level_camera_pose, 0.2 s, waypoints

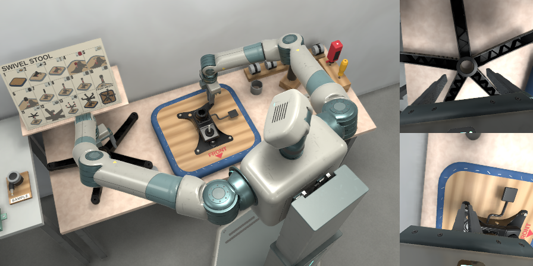R -15 1686 1134, 1 100 0, 41 0 -91, 9. L -501 1694 869, 0 100 0, 81 0 58, 122. Base. Camera 1784, -3 87 49, 100 4 0
R496922534501600500541500409009 L375924467500600500581500558122 B500500500

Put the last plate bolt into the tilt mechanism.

R496922534500600500541500409000
